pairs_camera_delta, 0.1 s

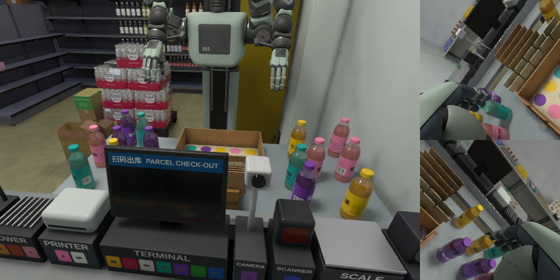R -184 -226 834, 0 87 50, -18 49 -85, 81, tips 13 -10 103, 18 89 104, 3 90 105, -11 90 102. L 220 -195 825, 0 87 50, 18 -49 85, 81, tips 13 10 103, 18 -89 104, 3 -89 105, -11 -90 102. Base. Camera 468, 0 -87 -49

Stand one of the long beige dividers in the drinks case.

R: position x=+1 y=-1 z=+0 rotation rx=-0.2 ry=-0.1 rz=+0.1 | L: position x=+1 y=-1 z=+0 rotation rx=-0.2 ry=+0.0 rz=+0.1 | base forward=+40 left=-12 turn_left=+2.0
